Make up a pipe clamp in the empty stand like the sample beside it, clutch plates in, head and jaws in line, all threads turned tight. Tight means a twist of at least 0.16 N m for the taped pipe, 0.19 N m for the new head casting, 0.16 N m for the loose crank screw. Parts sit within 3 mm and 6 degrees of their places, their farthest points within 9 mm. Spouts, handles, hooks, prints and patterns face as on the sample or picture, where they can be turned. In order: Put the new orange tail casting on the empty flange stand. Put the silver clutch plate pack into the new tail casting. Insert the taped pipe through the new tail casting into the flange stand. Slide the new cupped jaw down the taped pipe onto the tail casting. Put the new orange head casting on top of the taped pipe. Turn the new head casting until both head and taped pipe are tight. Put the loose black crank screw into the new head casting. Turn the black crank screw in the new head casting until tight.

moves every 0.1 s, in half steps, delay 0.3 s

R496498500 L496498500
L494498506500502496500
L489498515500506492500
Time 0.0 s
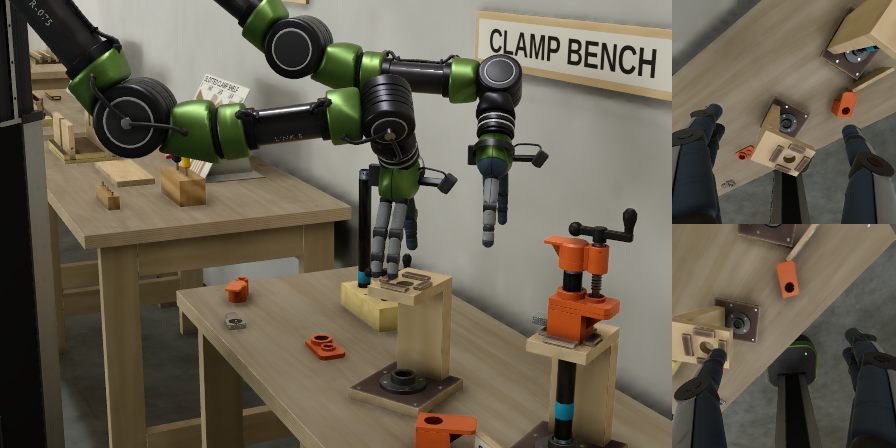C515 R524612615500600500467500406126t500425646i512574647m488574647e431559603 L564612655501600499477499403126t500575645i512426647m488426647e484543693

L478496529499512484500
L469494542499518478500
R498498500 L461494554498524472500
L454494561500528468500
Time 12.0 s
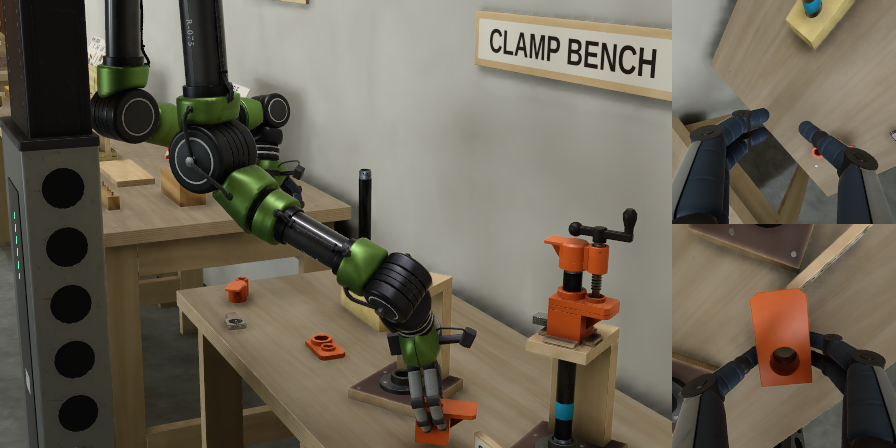C515 R538671604522597495480500402044t500470644i512530646m488530646e455577627 L476643784532591527455540420032t500525645i512476646m488476646e403577724

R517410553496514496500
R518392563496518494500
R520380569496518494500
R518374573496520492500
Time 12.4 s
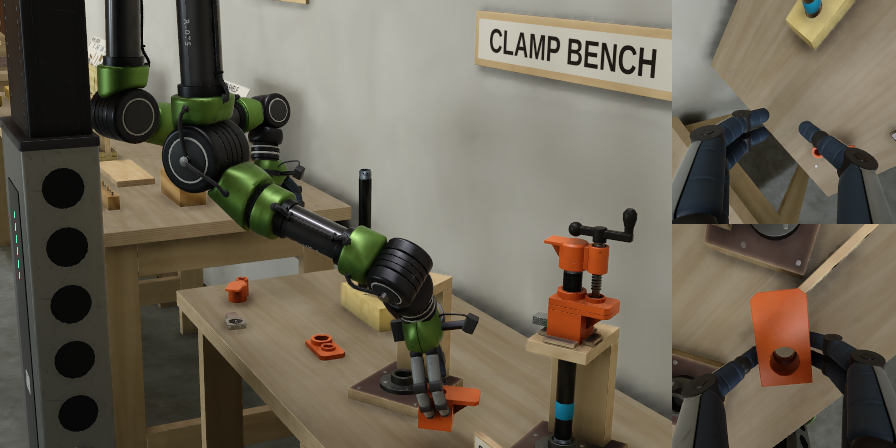C515 R540663609523597493475499403044t500470644i512530646m488530646e450577630 L476643783532591527455540420032t500525645i512476646m488476646e403577724

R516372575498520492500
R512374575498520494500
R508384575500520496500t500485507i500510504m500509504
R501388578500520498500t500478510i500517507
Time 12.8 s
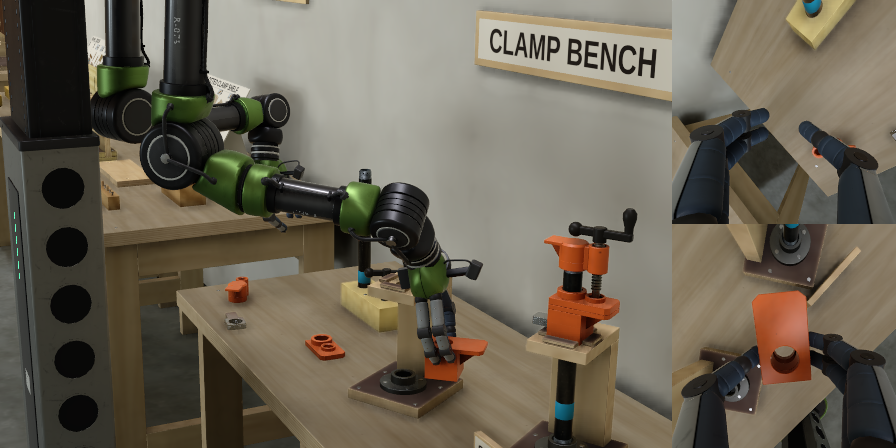C515 R543647619525596489466498406032t500476643i512524645m488526645e443577631 L475643784532591527455540420032t500525645i512476646m488476646e403577724

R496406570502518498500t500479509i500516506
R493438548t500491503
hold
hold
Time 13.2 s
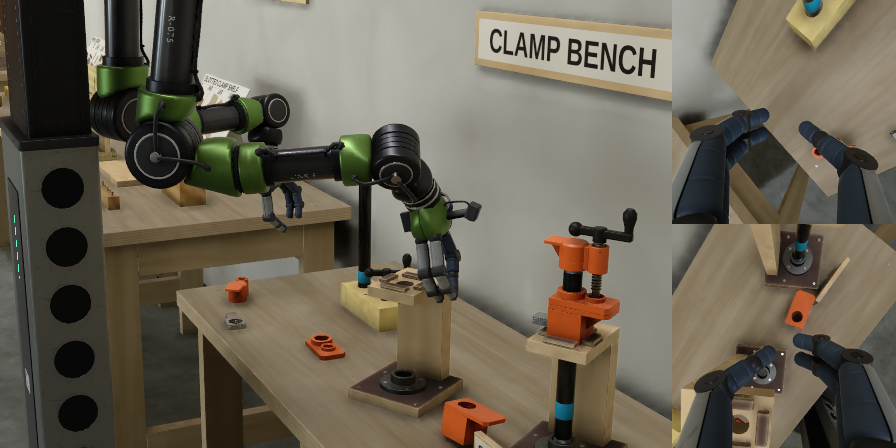C515 R544629631525596485456498410024t500479644i512521645m488521646e437576630 L475643784532591527455540420032t500525645i512476646m488476646e403577724

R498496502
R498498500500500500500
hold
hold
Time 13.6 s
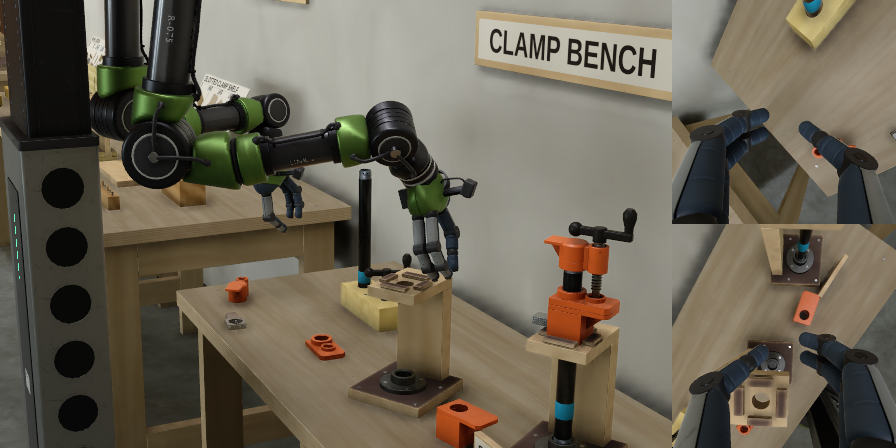C515 R544623635525596485453499412033t500474645i512525646m488525646e435576628 L475643784532591527455540420032t500525645i512476646m488476646e403577724

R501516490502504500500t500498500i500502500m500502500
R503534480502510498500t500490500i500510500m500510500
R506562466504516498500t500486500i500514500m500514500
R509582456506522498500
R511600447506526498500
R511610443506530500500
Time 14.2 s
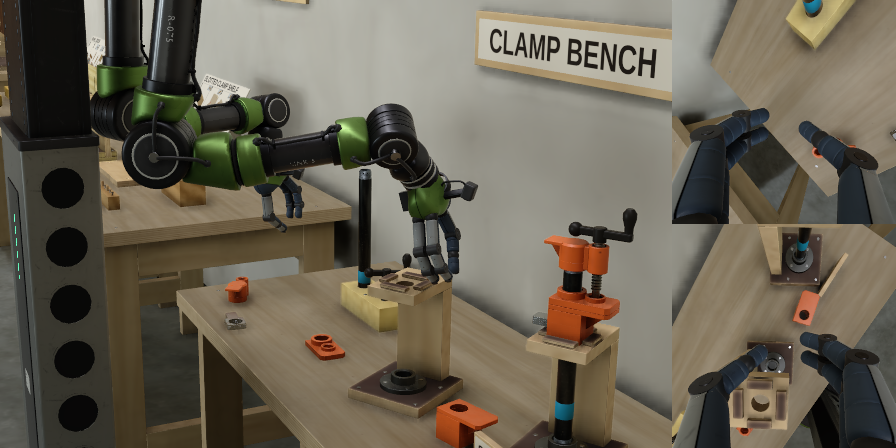C515 R544626634525596485450499413044t500469646i512529647m488530647e435576629 L475643784532591527455540420032t500525645i512476646m488476646e403577724

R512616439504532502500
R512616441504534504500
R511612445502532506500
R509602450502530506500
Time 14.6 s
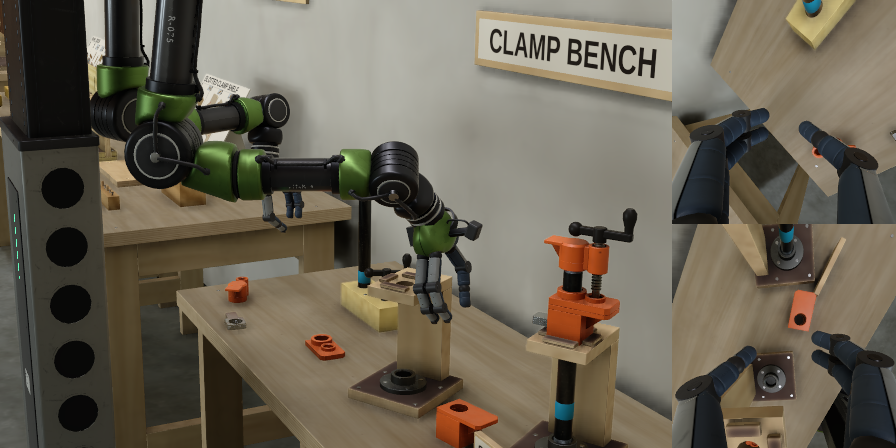C515 R546639627523596485440502420061t500460645i512538646m488538646e437576630 L475643784532591527455540420032t500525645i512476646m488476646e403577724

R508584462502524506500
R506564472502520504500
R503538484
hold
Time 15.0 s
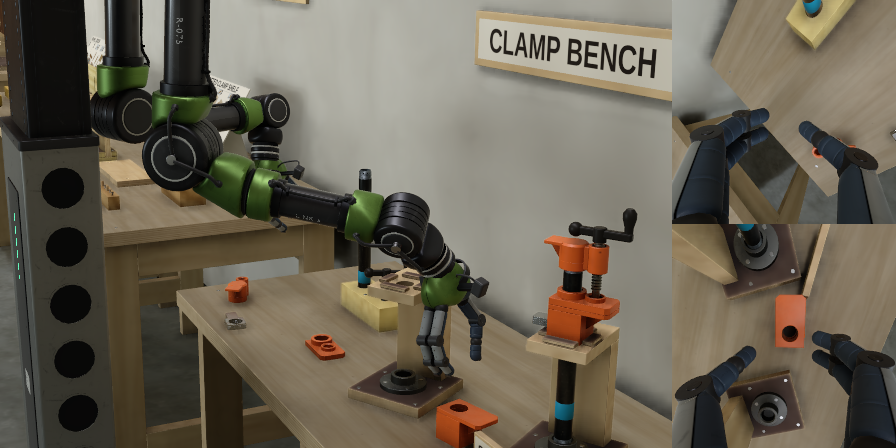C515 R548657618517597483427501432062t500460645i512539646m488539646e444577630 L475643784532591527455540420032t500525645i512476646m488476646e403577724

R498506498
hold
hold
hold
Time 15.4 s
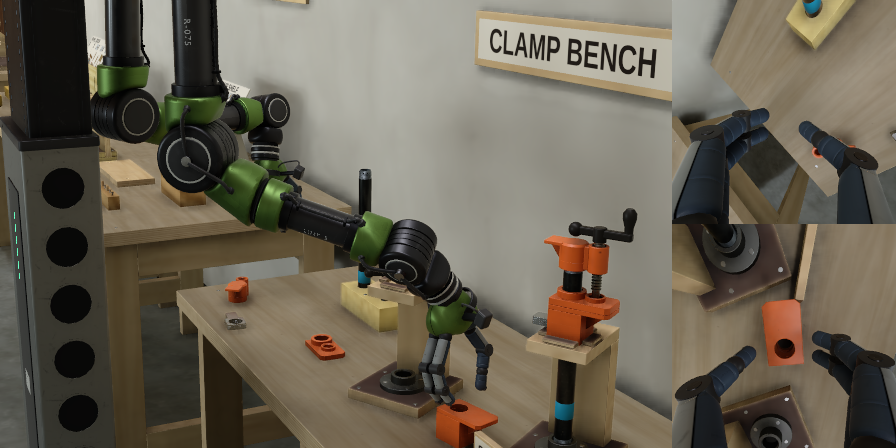C515 R549666615514597483421500438062t500460645i512539646m488539646e449577629 L476643784532591527455540420032t500525645i512476646m488476646e403577724

R498514500
R498530500
R498546500
R498552500498500500500
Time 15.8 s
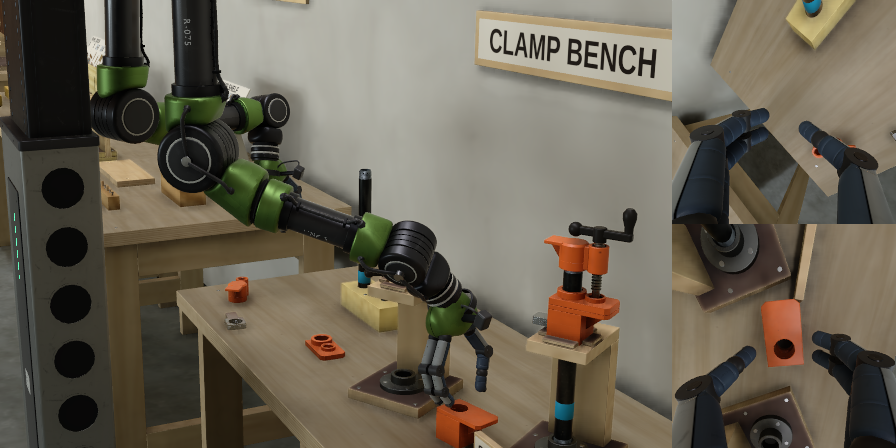C515 R549666615514597483421500438062t500460645i512539646m488539646e449577629 L475643784532591527455540420032t500525645i512476646m488476646e403577724

R498548500
R498540500
R498526500
hold
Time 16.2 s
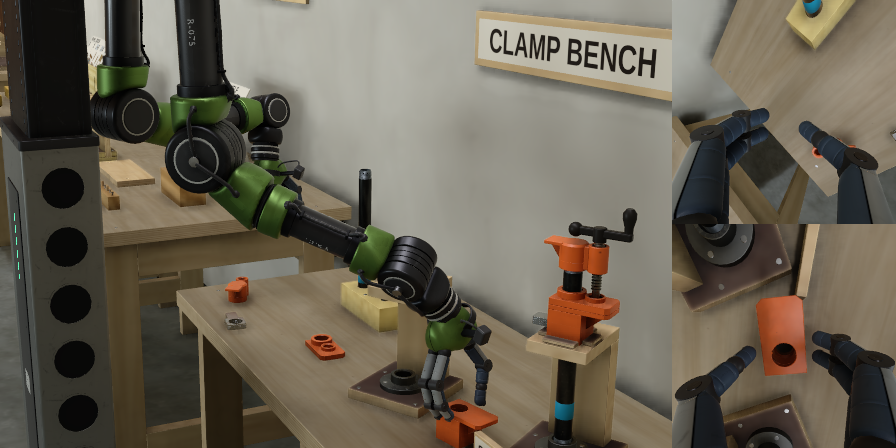C515 R549674615514597482421500438062t500460645i512539646m488539646e453577628 L476643784532591527455540420032t500525645i512476646m488476646e403577724

R498504500
hold
hold
Rt500504500i500496500m500496500
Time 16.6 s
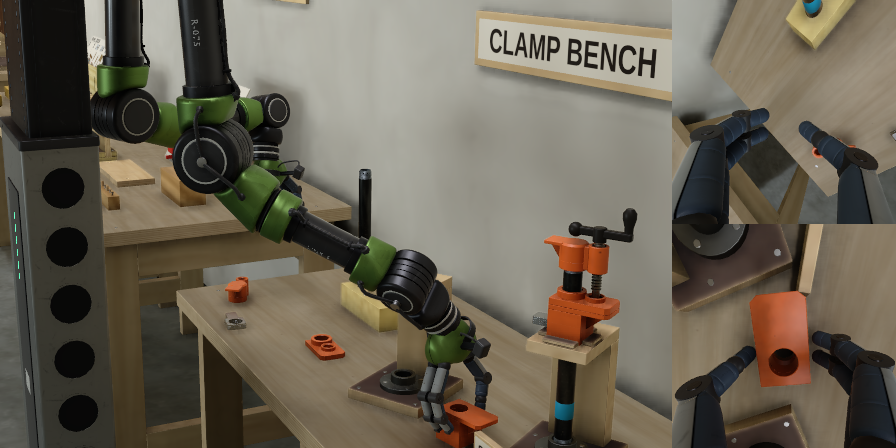C515 R549677615514597482421500438062t500460645i512539646m488539646e455577628 L475643784532591527455540420032t500525645i512476646m488476646e403577724

Rt500512500i500488500m500488500
Rt500512500m500488500
Rt500501500i500499500m500499500
Rt500509498i500495499m500495499
Rt500521493i500485496m500485496
Rt500533487i500476493m500476493
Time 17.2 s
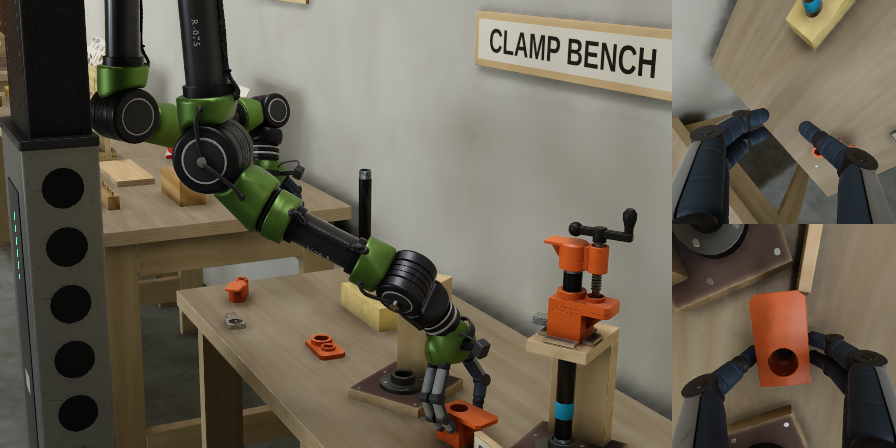C515 R549677615514597482421500438047t500467646i512531647m488531647e455577628 L475643784532591527455540420032t500525645i512476646m488476646e403577724

Ri500476493m500476493
R498496500t500532487i500474492m500474492
R498488500m500473492
R498476500
R500464500t500531488i500473492
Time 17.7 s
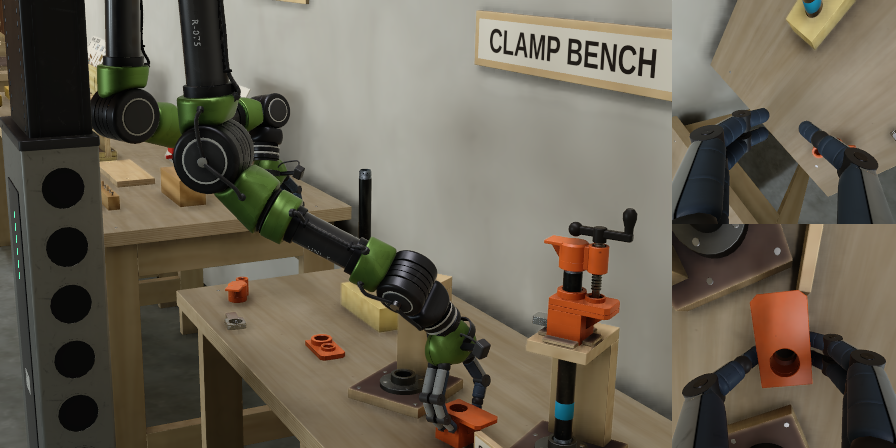C515 R549677615514597482421500438044t500470644i512530646m488531646e455577628 L476643784532591527455540420032t500525645i512476646m488476646e403577724

R500456500
R498460500
hold
hold
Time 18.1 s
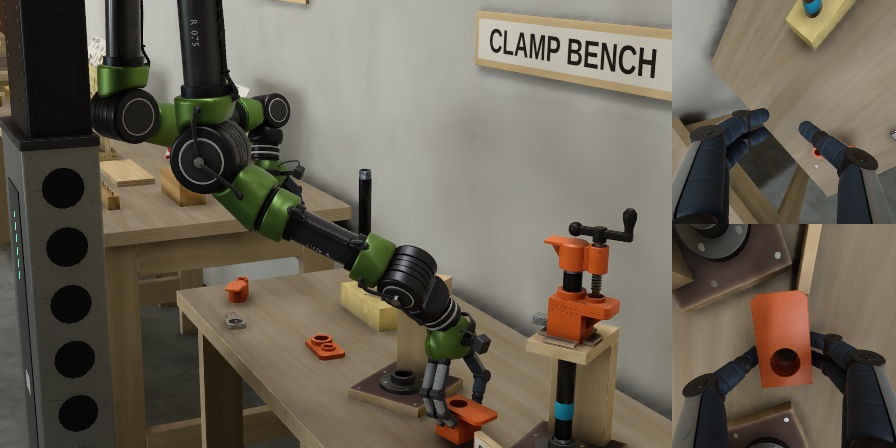C515 R549674615514597482421500438043t500470644i512530646m488530646e453577628 L476643784532591527455540420032t500525645i512476646m488476646e403577724

R500490500
hold
hold
R495478510500496500500
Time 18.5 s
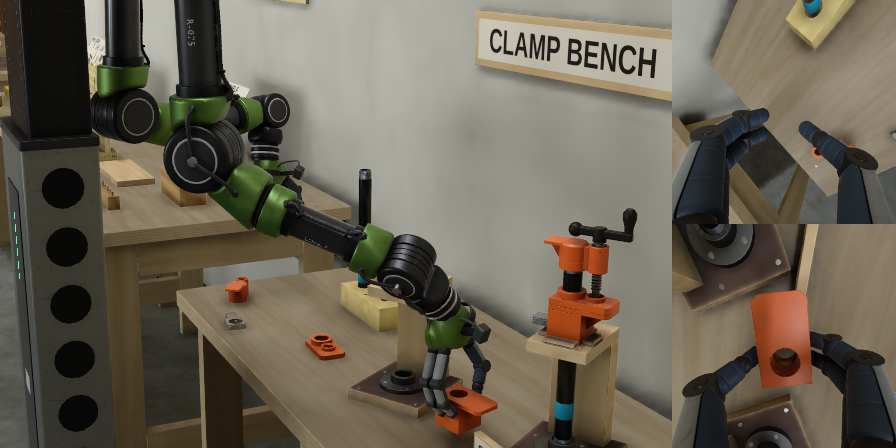C515 R549671615514597482421500438043t500470644i512530646m488530646e451577628 L476643784532591527455540420032t500525645i512476646m488476646e403577724

R493458520498494498500
R490430531496492496500
R490410539494490494500
R491390546494488494500
R491378550494488496500
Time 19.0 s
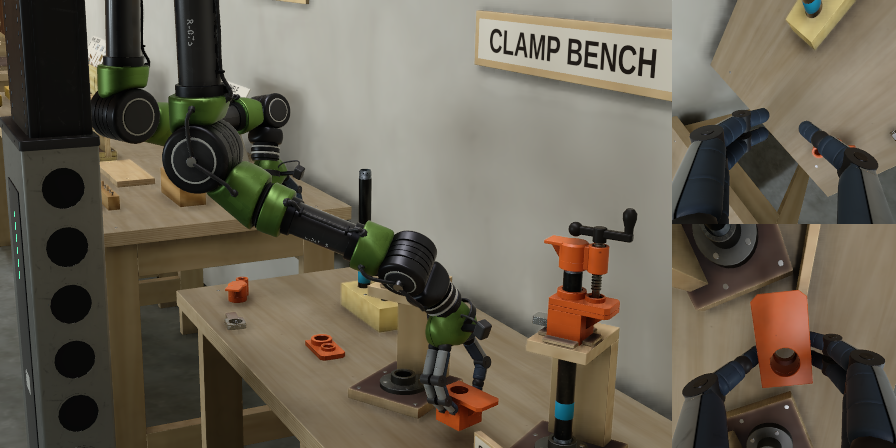C515 R549669616514597482422500437043t500470644i512530646m488530646e450577629 L476643784532591527455540420032t500525645i512476646m488476646e403577724

R491372552494488496500
R493368552496488496500
R495368552498488498500
R497368554500488500500
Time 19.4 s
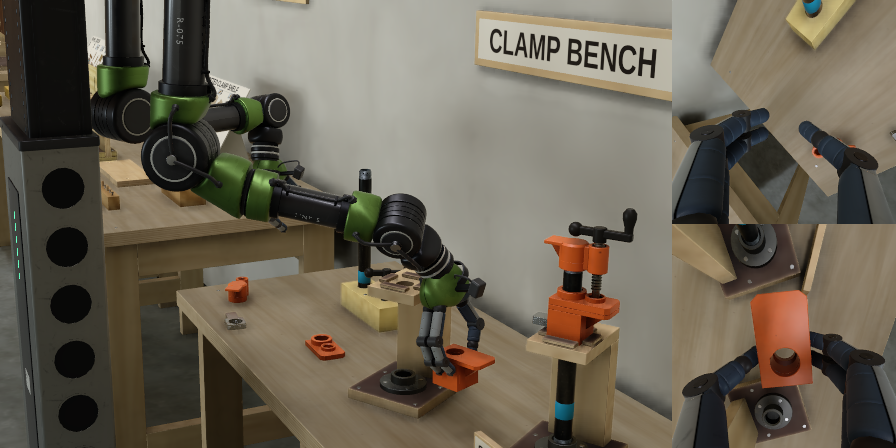C515 R547652623519596480427500432043t500470644i512530646m488530646e440576629 L475643784532591527455540420032t500525645i512476646m488476646e403577724

R490374560500488502500
R482386569502488502500
R459412582502488504500
R441442591504486504500
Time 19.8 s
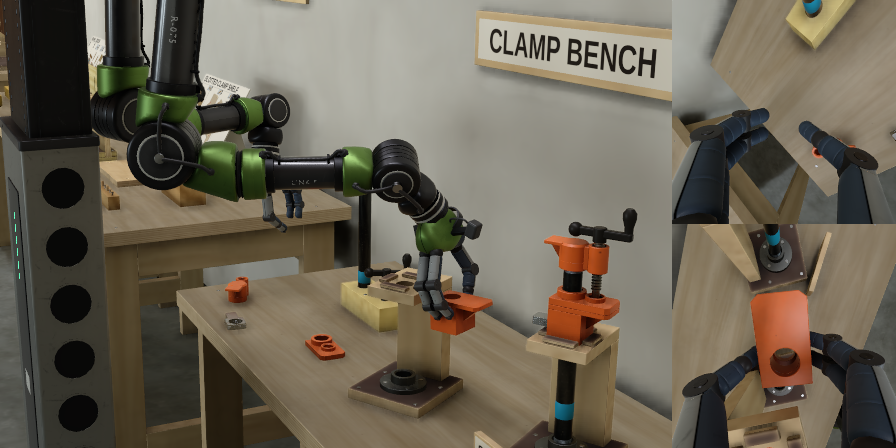C515 R547635631521596480431500428043t500470644i512530646m488530646e437576628 L476643784532591527455540420032t500525645i512476646m488476646e403577724

R429474590504488506500
R427496584504488504500
R438508566502490504500
R451512549
